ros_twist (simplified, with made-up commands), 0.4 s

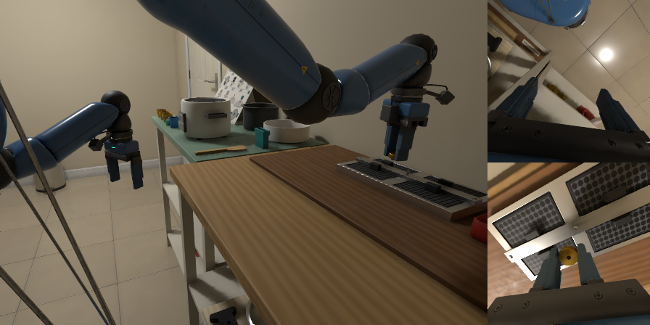R 656 -413 950, 0 1 -100, -68 -74 0, 29. L 345 240 819, 0 0 -100, -9 100 0, 94. Base. Camera -90 -515 1150, 76 56 -32, 60 -80 1

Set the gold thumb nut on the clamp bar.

right_twist: {linear: {x: 0.021, y: -0.070, z: -0.031}, angular: {x: 0.00, y: 0.01, z: 0.15}}
right_gripper: {position: 0.018}
left_twist: {linear: {x: 0.000, y: 0.000, z: 0.000}, angular: {x: 0.00, y: 0.00, z: 0.00}}
left_gripper: {position: 0.094}
cmd_vel: {linear: {x: 0.000, y: 0.000}, angular: {z: 0.000}}
